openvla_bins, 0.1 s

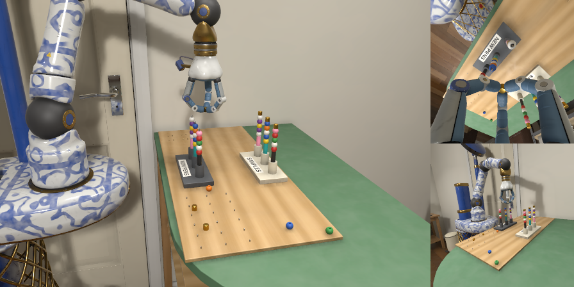R -26 -86 915, -1 93 37, 92 -13 36, 8, tips 0 -12 132, 11 6 132, -10 6 132. Base. Camera 446, 1 -93 -37

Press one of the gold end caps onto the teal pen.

127 128 128 128 115 123 0 128 128 128 128 128 128 128 128 128 128 128 128
